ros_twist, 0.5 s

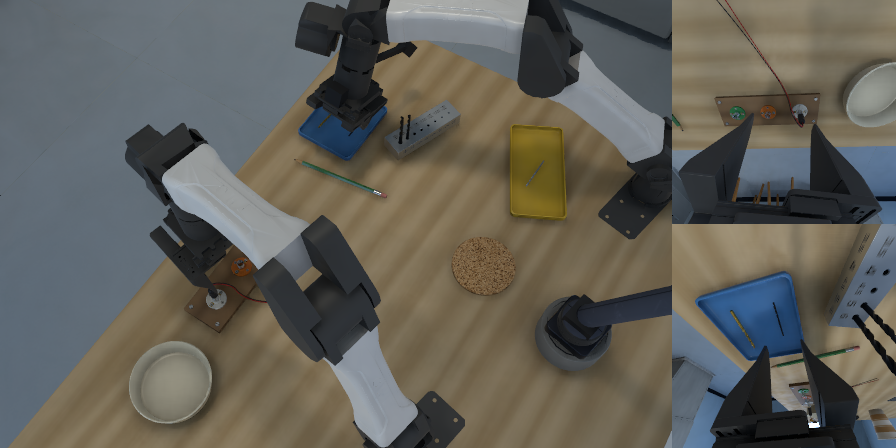R 492 -44 48, 1 29 -96, -99 -13 -5, 42. L 395 297 110, 1 -1 -100, 4 100 -1, 75. Camera -19 452 1018, 35 -30 -89, -70 -71 -4

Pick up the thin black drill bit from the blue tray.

right_twist: {linear: {x: 0.004, y: 0.000, z: -0.001}, angular: {x: 0.01, y: 0.00, z: 0.00}}
right_gripper: {position: 0.040}
left_twist: {linear: {x: 0.000, y: 0.000, z: 0.000}, angular: {x: 0.00, y: 0.00, z: 0.00}}
left_gripper: {position: 0.075}
